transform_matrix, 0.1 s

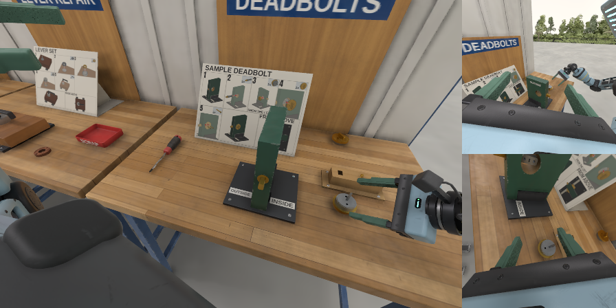R 554 -73 126, 30 73 -61, 86 7 50, 72. L 288 394 448, 73 -68 -7, -67 -70 -24, 110. Base. Camera 172 44 492, 65 39 -65, 52 -86 0
right matrix: -0.412 0.861 0.300 0.554 0.675 0.067 0.734 -0.073 0.612 0.505 -0.609 0.126; gripper: 0.072
left matrix: -0.116 -0.675 0.729 0.288 -0.223 -0.698 -0.681 0.394 0.968 -0.241 -0.070 0.448; gripper: 0.110
base: 0.000 0.000 0.000

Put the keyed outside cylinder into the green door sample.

right matrix: -0.185 0.953 0.239 0.585 0.774 -0.008 0.634 -0.089 0.606 0.302 -0.736 0.120
left matrix: -0.115 -0.675 0.729 0.288 -0.223 -0.697 -0.681 0.394 0.968 -0.241 -0.070 0.448
